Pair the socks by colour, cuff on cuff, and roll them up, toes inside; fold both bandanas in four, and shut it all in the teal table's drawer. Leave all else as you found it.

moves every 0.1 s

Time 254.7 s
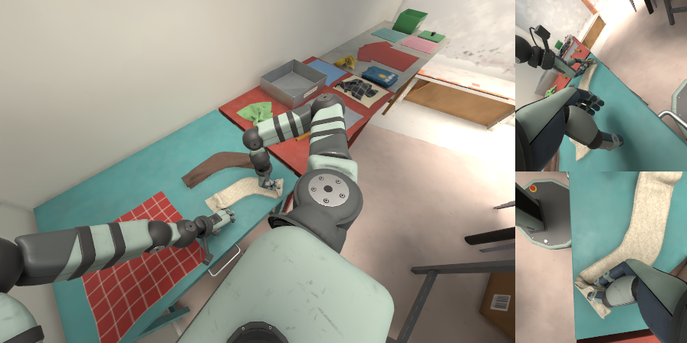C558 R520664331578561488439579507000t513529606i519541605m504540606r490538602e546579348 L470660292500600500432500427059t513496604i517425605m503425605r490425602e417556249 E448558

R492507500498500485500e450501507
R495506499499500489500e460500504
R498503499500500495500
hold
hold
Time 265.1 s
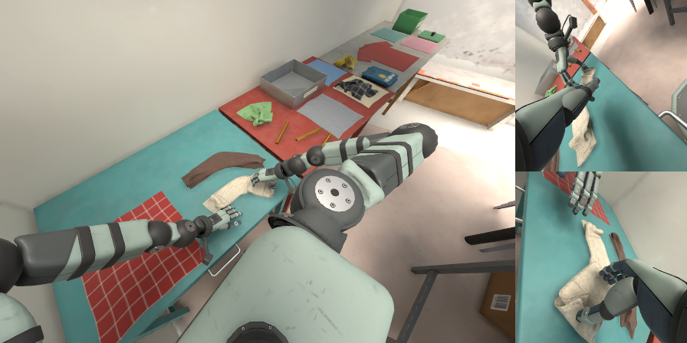C558 R506665333491600501401491514070t513498604i517581605m503581605r489581602e590578317 L470660292500600500432500427012t548417568i523388590m504396603r486392593e417556249 E448558

Lt481516512m501571452r506578463
Lr502546451
Lt490507503i500507503r499512465
Lt496503500r501500489
Lt499502501m500499497r501499495
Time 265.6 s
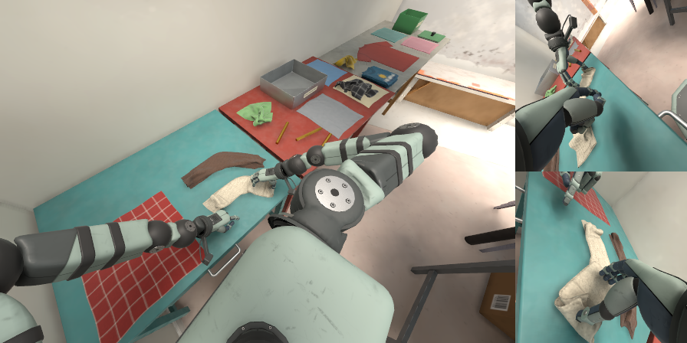C558 R506665333491600501401491514070t513498604i517581605m503581605r489581602e590578317 L470660292500600500432500427000t528433579i524407601m505467555r491469553e417556249 E448558

L507500501501500499500t500502500r501499496
R501501499 L518501506503499497500
R501502499 L526502510505498496500t499501500
R500503499 L529502512506497495500e505519508
R500503500 L529502511506497495500e501525505
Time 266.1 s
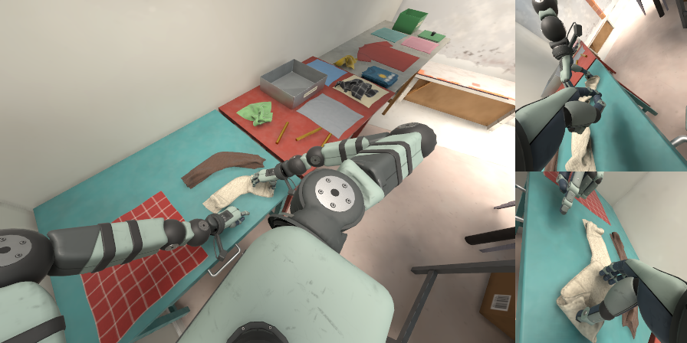C558 R506666333491600501401491514070t513498604i517581605m503581605r489581602e590578318 L481661297506600507435510425000t527435580i524407602m505466553r492468549e419561252 E448558

R500502500 L528502510506497496500e502525505
R500502499501500499500 L528501511506497496500e505526506
R500502498 L529501511505498495500e503529503
R500502498 L525503511505498495500e504531502
L518505512505497496500e503529500
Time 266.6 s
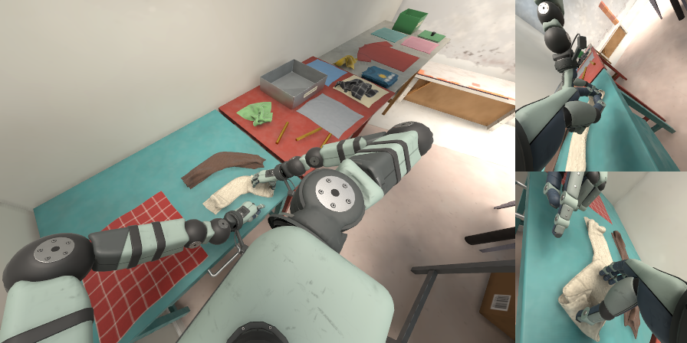C558 R506668333492600502401492514070t513498604i517581605m503581605r489581602e589579319 L495663304514598517440522423000t527435580i524407602m505466553r492468549e421577254 E448558

L514505514505497497500e504529499
R500499499 L512506515505497497500e505526499
L512506515506497496500e506527498
L513506514505497496500e508526498
L512506514505497497500e509524498
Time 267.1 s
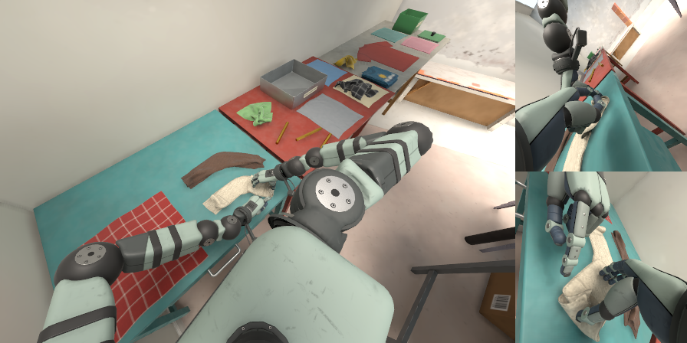C558 R506668333492600502401492514070t513498604i517581605m503581605r489581602e589579319 L502667313519595526446532422000t527435580i524407602m505466553r492468549e424591253 E448558

L513506514505498497500e510526497
L510504510504498497500e508522496
L505501504
L501500500
hold
hold
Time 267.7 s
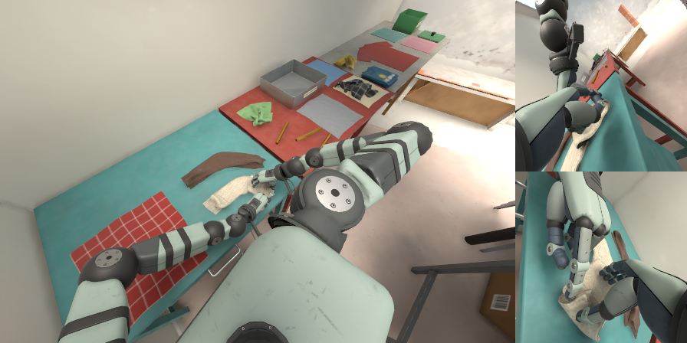C558 R506668333492600502401492514070t513498604i517581605m503581605r489581602e589579319 L505668317521593531449537422000t527435580i524407602m505466553r492468549e427600252 E448558

L497501502
L495502506
L495503507
L495503507501500500500
L494503507
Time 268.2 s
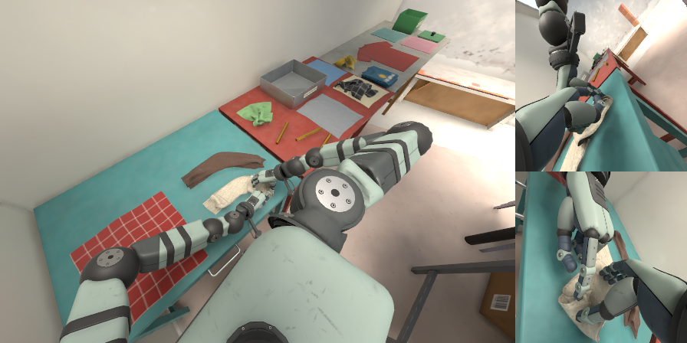C558 R506668333492600502401492514070t513498604i517581605m503581605r489581602e589579319 L503670320521593531449538423000t527435580i524407602m505466553r492468549e427600252 E448558

L495502506
L497501503
hold
L500499499
hold
hold
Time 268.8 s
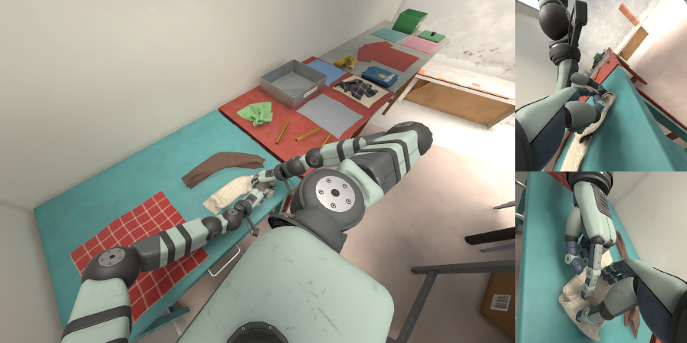C558 R506668333492600502401492514070t513498604i517581605m503581605r489581602e589579319 L501671322521593532449538423000t527435580i524407602m505466553r492468549e428600253 E448558

L501501499
L501503499
L501504499
L501504500
L501504500
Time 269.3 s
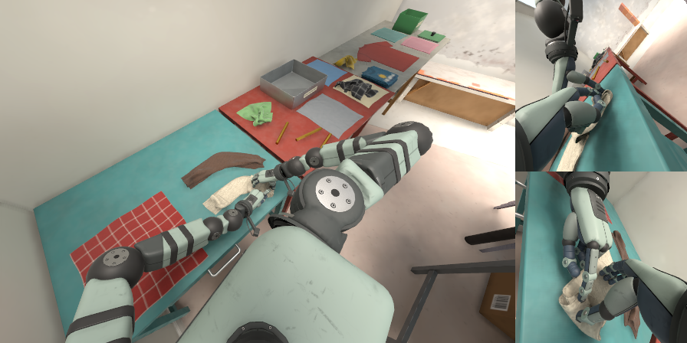C558 R506668333492600502401492514070t513498604i517581605m503581605r489581602e589579319 L502672322521593532449538423000t527435580i524407602m505466553r492468549e429601253 E448558

L501504499
L501504499e502508497
L501504499e501510496
L500504499e502509497
L501504499i500501500e502508497
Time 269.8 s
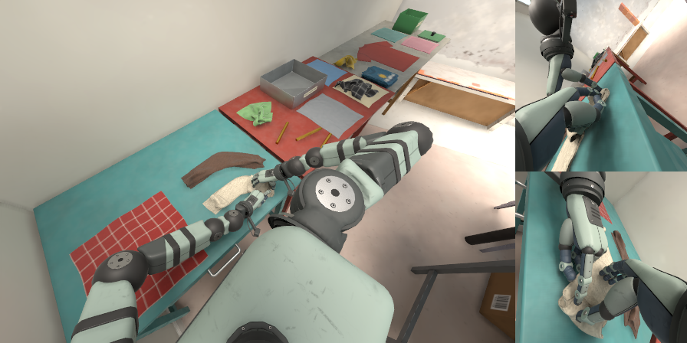C558 R506668333492600502401492514070t513498604i517581605m503581605r489581602e589579319 L502675323521592532449538423000t527435580i524407601m505466553r492468549e429605251 E448558

L501505500e503507497
L500498499i500502501e501497502
L499497498
hold
Li500502501
Li500503501
hold
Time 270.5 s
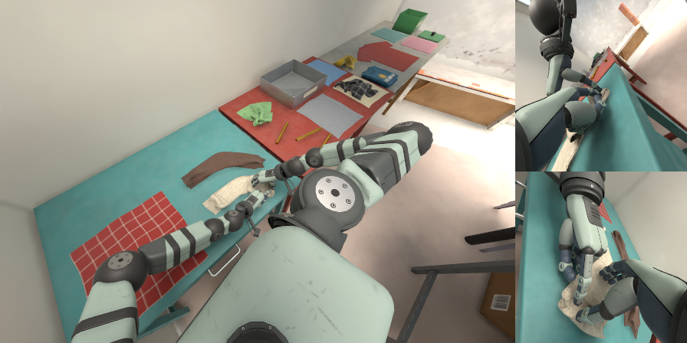C558 R506668333492600502401492514070t513498604i517581605m503581605r489581602e589579319 L502675323521592532449538423000t527435580i524407602m505466553r492468549e429605251 E448558

R501497499t500504500i500496500m500497500r500498500
R504492501t500507500i500493500m500494500r500495500
R506487502t499510500i500490500m500491500r500491500
R507486501t499511500i500489500m500489500r500489500 Li499503501
R508487501500500501500t500512500i500488500m500488500r500489500
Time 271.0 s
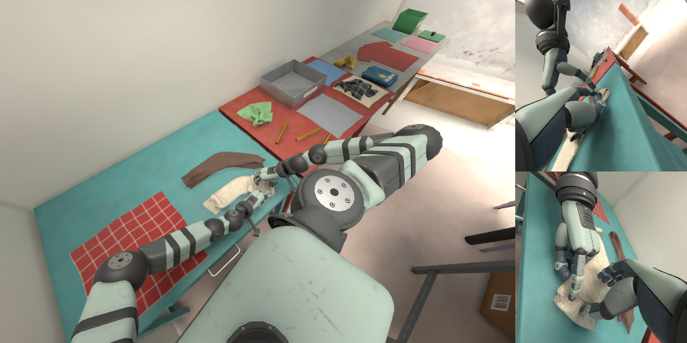C558 R508664334492600502401492514055t513505604i517572605m503574605r489575602e592577315 L502675323521593532449538423000t527435580i524407602m505466553r492468549e429605251 E448558

R511488501500500503500t500511500i500495500m500489500r500489500
R514490501500500504500t500504500i500495500m500495500r500495500
R515491501501500504500t500503500i500496500m500496500r500495500
R516491500501500503500t500499500i501500500m500499500 Li500503501
R515491500500500503500t500504500i500498500m500498500
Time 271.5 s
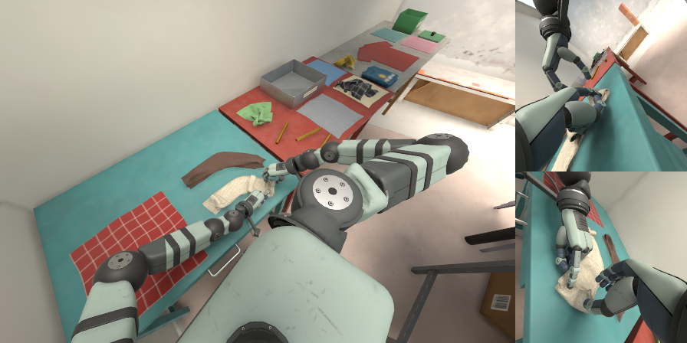C558 R515658336486599502402485514034t513516604i517562605m503562605r489562603e597575305 L502675323521593532449538423000t527435580i524408602m505466553r492468549e429605251 E448558

R514492500501500504500t500501500
R513496498501500504500t500502500i500499500
R513500497501500503500t500507499i500496500m500497500
R513502497500500503500t500501500i500499500m500500499
R513501497500500503500m500501500
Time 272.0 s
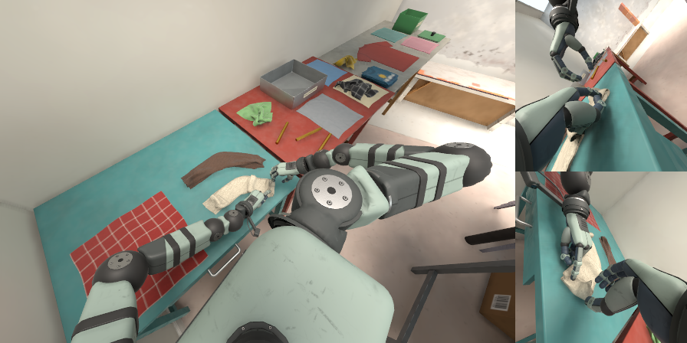C558 R522657335480598503403480514027t513520604i518560605m503560605r489561603e600573297 L502675323521592532449538423000t527435580i524408602m505466553r492468549e429605251 E448558

R513501497501500503500
R511501497
R506500498500500501500t500499500
Li500502501
hold
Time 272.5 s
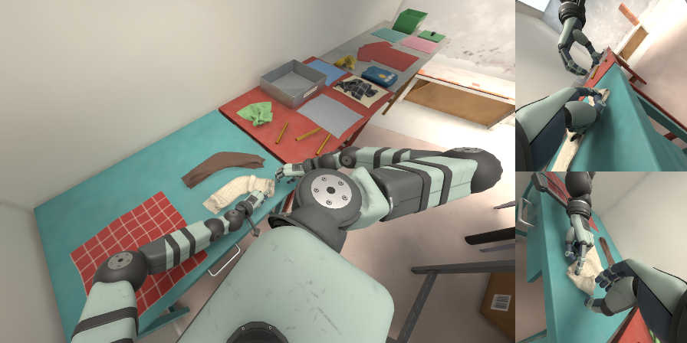C558 R527657335476597504404476514030t512518604i517560605m503561605r489561603e600572294 L502675323521592532449538423000t527435580i524408602m505466553r492468549e429605251 E448558

hold
hold
R497505499
R495511500
R495513500
R494513500 Li500503501
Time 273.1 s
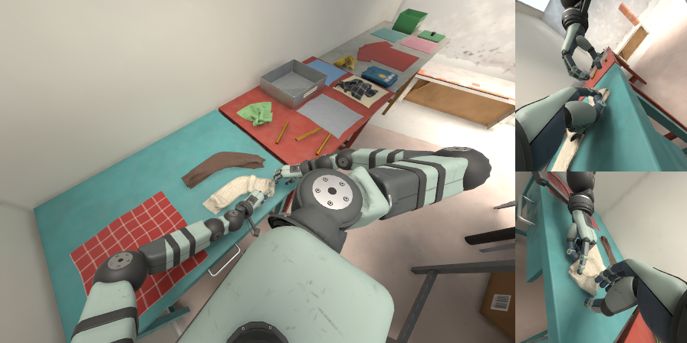C558 R525661335476597503404476514030t512518604i517560605m503561605r489561603e600575297 L502675323521593532449538423000t527435580i524408602m505466553r492468549e429605251 E448558

R493511500
R493509500
R493508500
R492507500
R494506499e498508504
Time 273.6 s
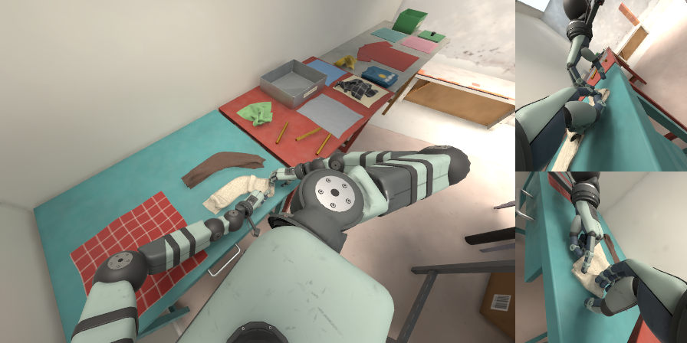C558 R521667336476597503404476514030t512518604i517560605m503561605r489561603e598579302 L502675323521592532449538423000t527435580i524408602m505466553r492468549e429605251 E448558

R497505499e499507501
R499504499
R499503499
R499502499 L500500499i499502501
hold
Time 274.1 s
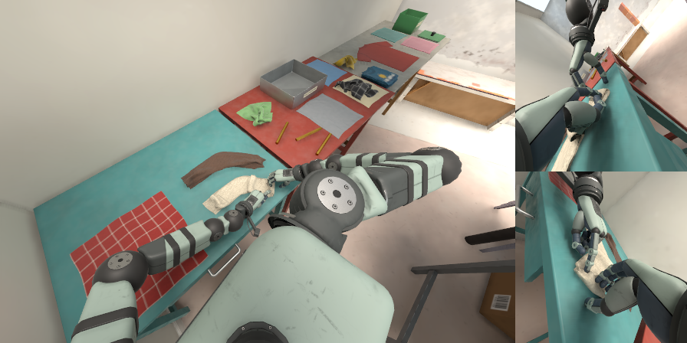C558 R520669336476597503404476514030t513518604i517560605m503561605r489561603e597582302 L502675323521592532449538423000t527435580i524408602m505466553r492468549e429605251 E448558

hold
R499499499t500501500i500499500m500498500r500497500
R498498499t500505500i500496500m500495500r500494500
R498498499500500502500
R498499499501500504500i500496500m500495500r500494500
R498499499501500506500t500504500i500496500m500495500r500494500
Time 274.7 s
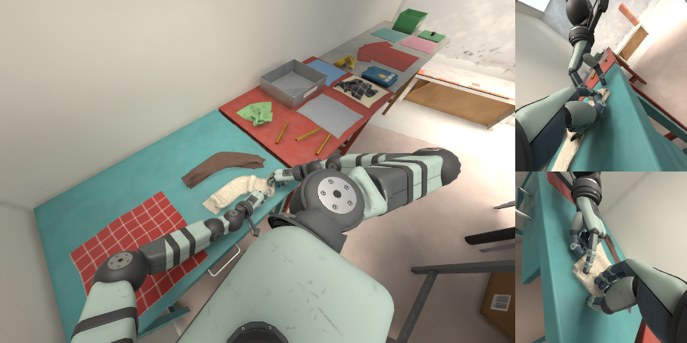C558 R519669336474597503404474514022t513522604i517557605m503557605r489556603e597582302 L502675323521592532449538423000t527435580i524408602m505466553r492468549e429605251 E448558

R498500499501500507500t500504500i500496500m500495500r500494500
R499500499502500508500i500496500m500495500r500494500 Li500503500
R499500499502500510500t500504500i500496500m500495500r500494500
R500500499502500512500t500504500i500496500m500495500r500494499
R500500498502499512500t500504500i500496500m500495500r500494499
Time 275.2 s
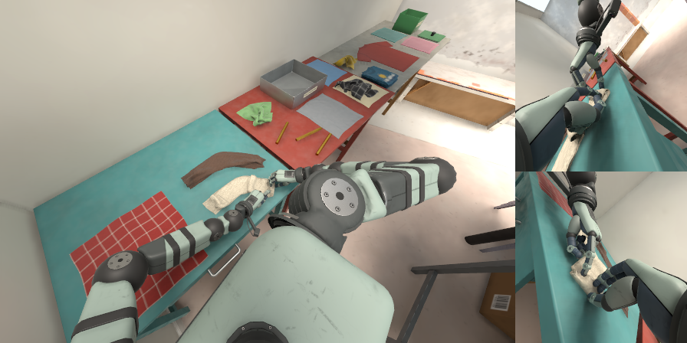C558 R518669336457590507411456513010t513528604i517551605m503549605r489546603e598587299 L502675323521593532449538423000t527435580i524408602m505466553r492468549e429605251 E448558

R500500498501499508500t500504500i500495500m500495500r500494500 Li500502501
R500500499t500504500i500495500m500494500r500495500
Rt500505500i500495500m500494500r500495500
Rt500505500i500495500m500494500 Li500502501
Rt500505500i500495499m500495499
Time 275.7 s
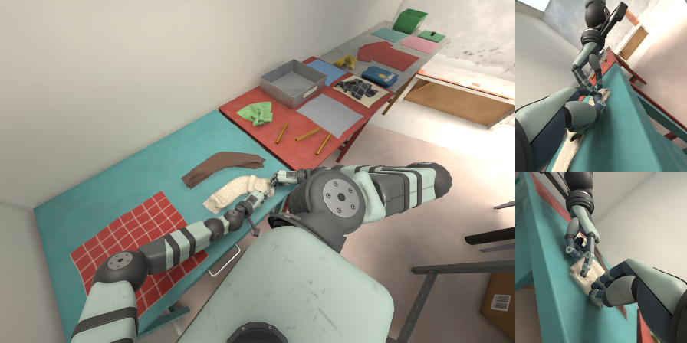C558 R517669336450587507414450512000t513533605i517544606m503541606r489539602e597590298 L502675323521593532449538423000t527435580i524408602m505466553r492468549e429605251 E448558

Rt500505500i500494498
Rt500506499
Ri500499500
Rt501509497i500496499m500497499
Rt501514494i499493497m501496498 Li500501501
Rt502516493i499490496m501495497
Rt502516494
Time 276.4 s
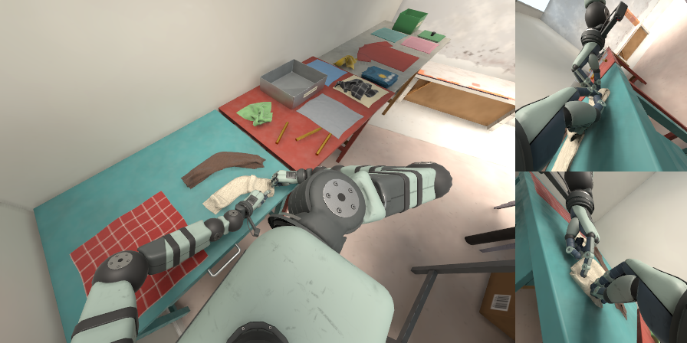C558 R517669336451587507414450512000t513538604i519543606m504538605r489538602e597590298 L502675323521592532449538423000t527435580i524408602m505466553r492468549e429605251 E448558

hold
hold
R502496499500501501500 Li499502500
R504492499500501502500t501506497i499496498m500502500r500505501
R504491498501500503500t500491500i499507500m500512501r499512501
R504492498501500503500t500479500i500514500m499523502r500520501
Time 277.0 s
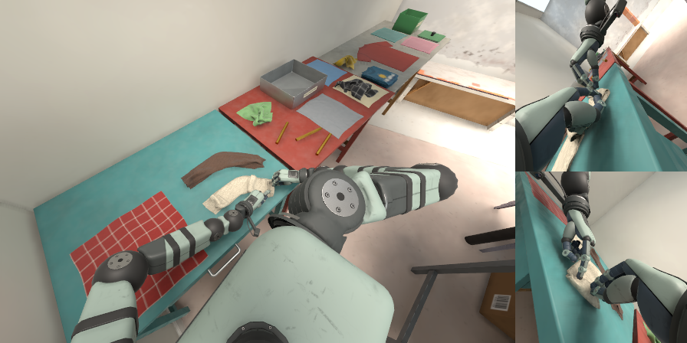C558 R519666336448585508416447512000t513536604i519546606m503544605r489545603e598588296 L502675323521592532449538423000t527435580i524408602m505466553r492468549e429605251 E448558

R504494499501500503500t500478501i499518500m500518501r500518500 Li500501501
R503496499501500503500t500484500m500513499r501511499
R503497498500500503500m500506499r501508499
R503497498500500503500m500504499
R503497499501500503500
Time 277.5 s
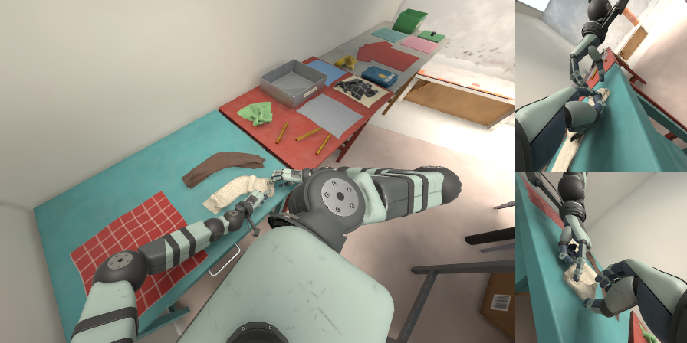C558 R520664336443582508419443512033t513517604i518562606m503562605r490562602e599588294 L502675323521592532449538423000t527435580i524408602m505466553r492468549e429605251 E448558

R503497499501500503500
R504500498500500503500
R504504498500500502500
R504506498501500502500 Li500502500
R504506498501500502500
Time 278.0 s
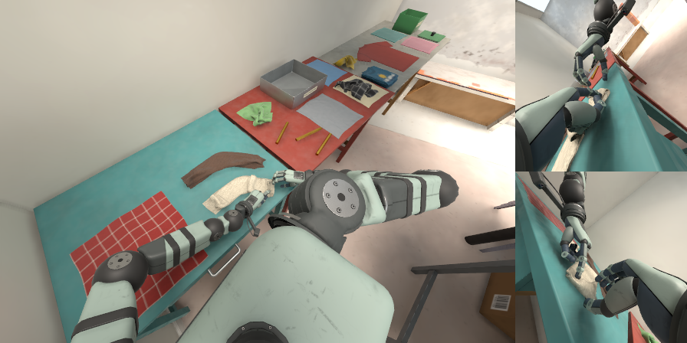C558 R522666336439579509422439511034t513516604i518562606m503563605r490563602e598590293 L502675323521592532449538423000t527435580i524408602m505466553r492468549e429605251 E448558

hold
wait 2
R500500499
hold
R500500499
R500500499
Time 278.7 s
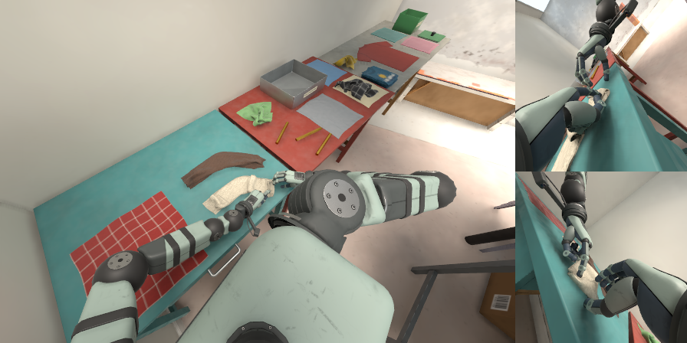C558 R522667335439579509422438511034t513516604i518562606m503563605r490563602e598591293 L502675323521593532449538423000t527435580i524408602m505466553r492468549e429605251 E448558

R500501499
hold
R500500499
R500500498 Li500501501
hold
R500500499
hold
R500500499t500499500
Li500502501
Rt500498501
hold
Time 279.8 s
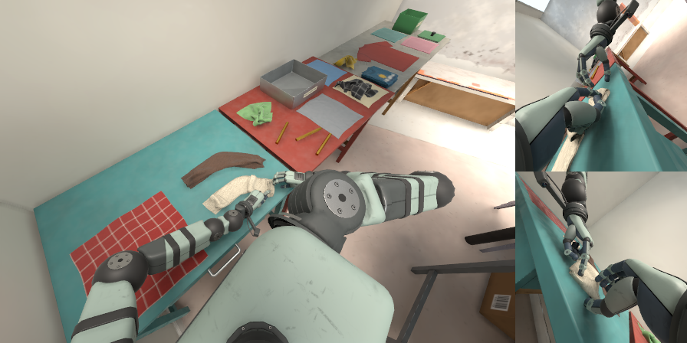C558 R522667336439579509422438511033t513517604i518562606m503563605r490563602e598592293 L502675323521592532449538423000t527435580i524408602m505466553r492468549e429605251 E448558

R500500499
hold
Rt500497500
hold
Rt500496500 Li500502500
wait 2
Rt500496500
Rt499495500
hold
Rt499495501
R499500499 Li500501501
R496500499
R494501500
R492501500
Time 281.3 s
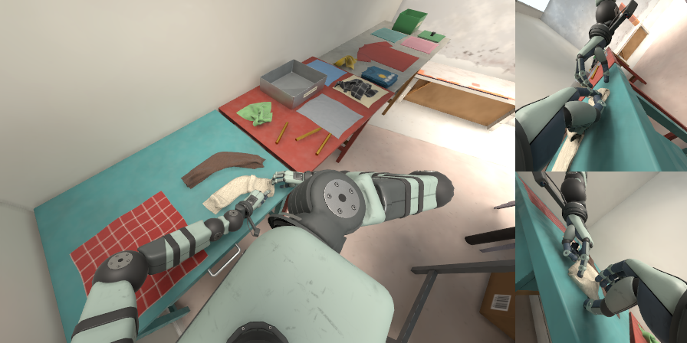C558 R521667336439579509422438511034t512516605i518562606m503563605r490563602e598592294 L502675323521593532449538423000t527435580i524407602m505466553r492468549e429605252 E448558

R492501500
R493500500
R493500500 Li500502500
R492501500t500497500
R494501500t501497500
